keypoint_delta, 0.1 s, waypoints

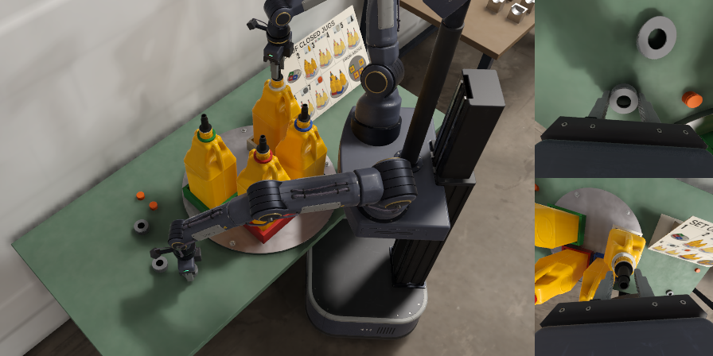R 29 1224 1290, 0 100 0, 40 0 91, 37. L -251 1614 798, 0 100 0, -12 0 99, 48. Base. Camera 1620, 0 81 58, 100 0 0

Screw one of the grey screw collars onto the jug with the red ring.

R504452512498499500498500500 L509440497492500488507500510 B500500501
